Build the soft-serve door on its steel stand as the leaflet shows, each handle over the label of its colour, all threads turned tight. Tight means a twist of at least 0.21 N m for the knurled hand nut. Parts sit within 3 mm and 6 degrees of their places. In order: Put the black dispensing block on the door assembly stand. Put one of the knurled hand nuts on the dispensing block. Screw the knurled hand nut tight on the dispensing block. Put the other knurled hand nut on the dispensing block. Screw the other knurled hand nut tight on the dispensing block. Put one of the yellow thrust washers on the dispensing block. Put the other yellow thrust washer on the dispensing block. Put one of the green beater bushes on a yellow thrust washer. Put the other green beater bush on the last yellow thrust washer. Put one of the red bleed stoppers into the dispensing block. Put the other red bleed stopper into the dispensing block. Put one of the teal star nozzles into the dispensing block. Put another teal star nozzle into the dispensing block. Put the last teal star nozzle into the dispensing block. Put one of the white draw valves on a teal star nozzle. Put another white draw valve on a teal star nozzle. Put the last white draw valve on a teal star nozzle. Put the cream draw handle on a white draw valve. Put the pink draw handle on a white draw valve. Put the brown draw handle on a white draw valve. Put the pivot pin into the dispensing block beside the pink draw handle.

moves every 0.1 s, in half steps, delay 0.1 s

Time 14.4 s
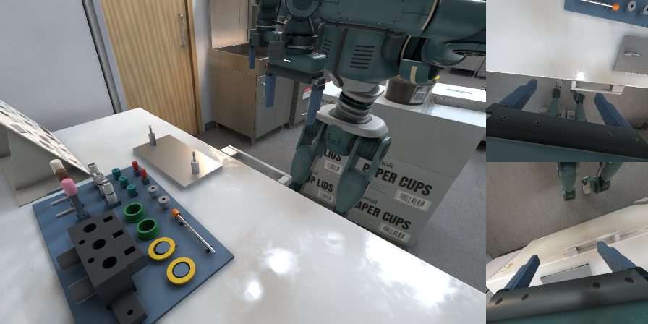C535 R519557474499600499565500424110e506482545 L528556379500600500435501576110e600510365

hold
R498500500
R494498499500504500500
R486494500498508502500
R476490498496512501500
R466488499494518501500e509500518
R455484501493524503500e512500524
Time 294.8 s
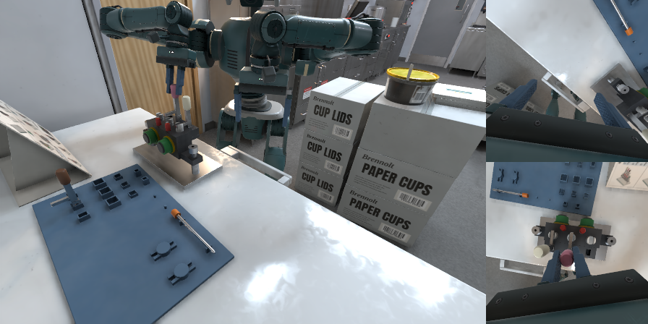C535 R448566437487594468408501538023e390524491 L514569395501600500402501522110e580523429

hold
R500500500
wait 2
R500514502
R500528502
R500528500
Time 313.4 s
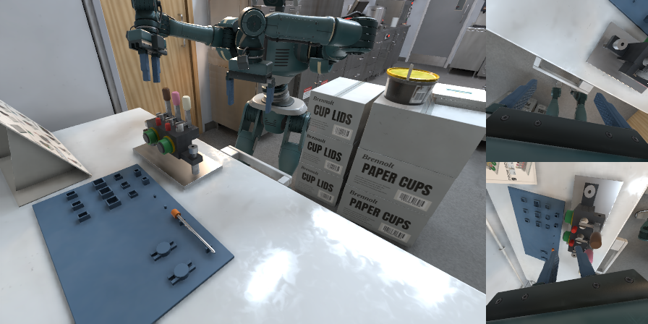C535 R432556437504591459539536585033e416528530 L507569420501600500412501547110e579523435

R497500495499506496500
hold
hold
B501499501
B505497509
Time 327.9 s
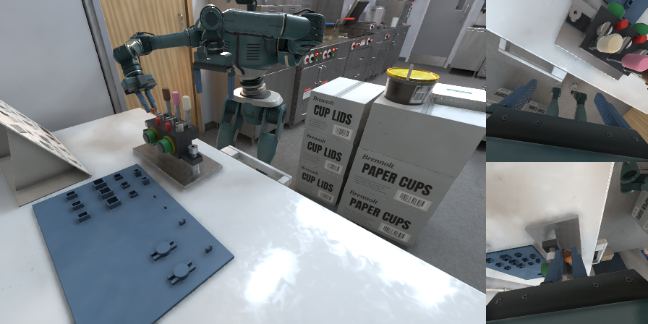C535 R417593468541583462568500574016e383552564 L479569445501600500411501546110e552523460

R526498476e508494477
R526500476
R524498475
R526500476
R526500476
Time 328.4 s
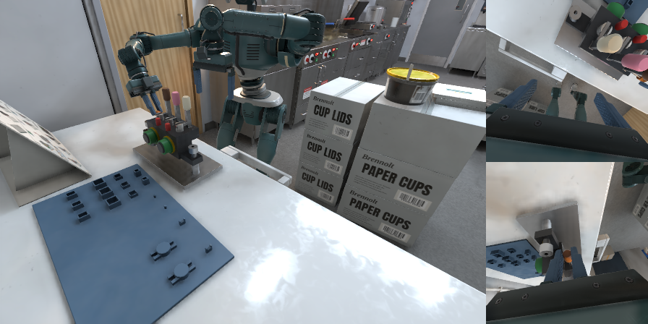C535 R424593461541583462568500574016e385550556 L479569445501600500411501546110e552523460

R526500478
R524498477
R519498481
R512500488
R507500495
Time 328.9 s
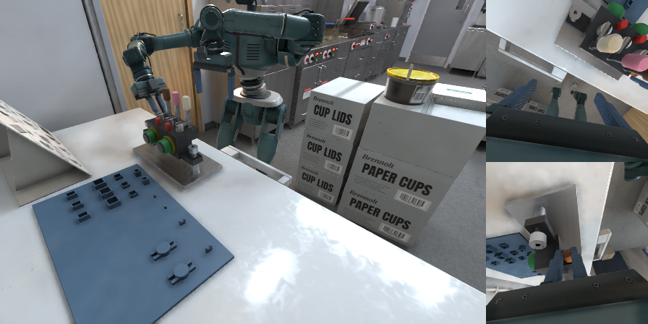C535 R430593455541583462568500574016e389550550 L479569445501600500411501546110e552523460

hold
hold
R500500500500500500510
R500500500500500500507
hold
hold
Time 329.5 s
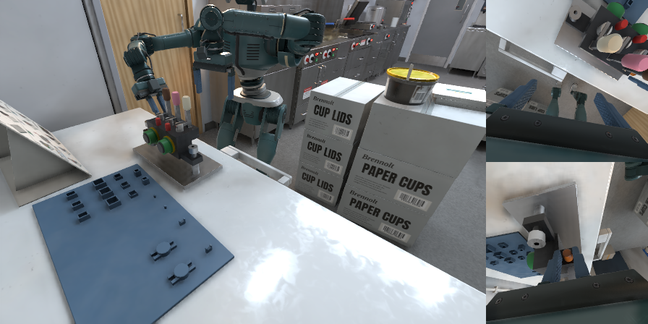C535 R431593455541583462568500573024e389550549 L479569445501600500411501546110e552523460

R500500500
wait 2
R491482507
R483464518
R478452527
R478450535
R482448548
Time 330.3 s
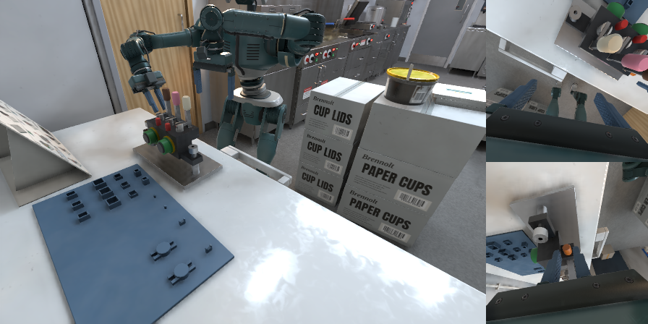C535 R427586458541583462568500573023e387548552 L479569445501600500411501546110e552523460

R486452561
R491458557
R495466548
R497478532
R497488518
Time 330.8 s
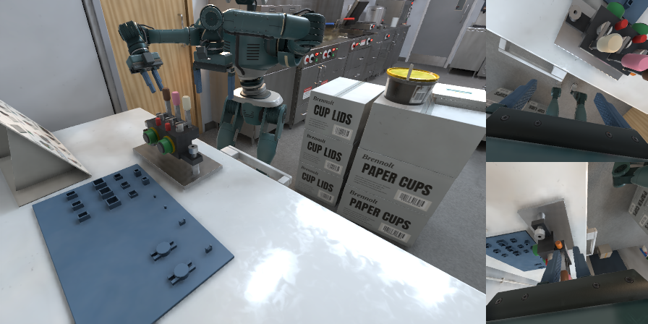C535 R424574473541583461568501573023e382543565 L479569445501600500411501546110e552523460

hold
R500498502
hold
hold
hold
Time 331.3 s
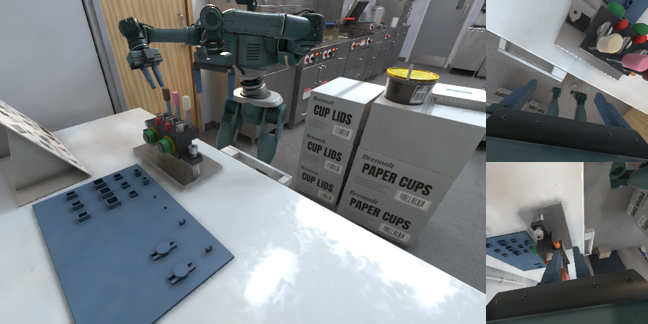C535 R424572475541583462568500574023e382543567 L479569445501600500411501546110e552523460

hold
hold
hold
hold
hold
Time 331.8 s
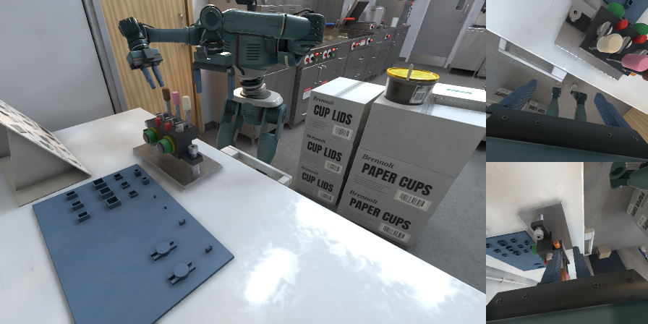C535 R424572475541583462568500574023e382543567 L479569445501600500411501546110e552523460

done
